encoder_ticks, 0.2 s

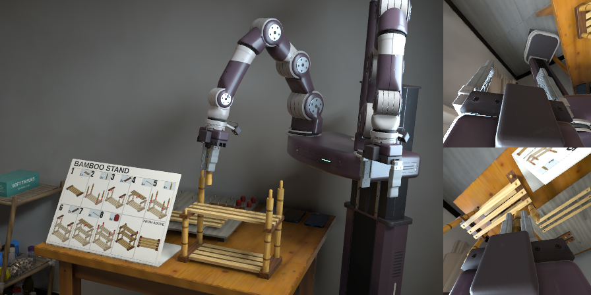R joints -8 27 12 110 5 20 -15, 467 -126 295, 18 6 -98, 30 -95 0, 19. L joints 51 4 7 147 0 22 -51, 193 354 332, 1 1 -100, 1 -100 -1, 94. Torso joints 842. Base. Camera 1201 1410 695, -44 -87 -19, -89 44 5
1960,2355,2185,3299,2108,2278,1882,19,2630,2092,2127,3720,2050,2294,1469,94,842,0,0,2048

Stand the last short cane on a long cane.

1945,2451,2158,3169,2129,2335,1818,0,2630,2092,2127,3720,2050,2295,1469,94,842,0,0,2048
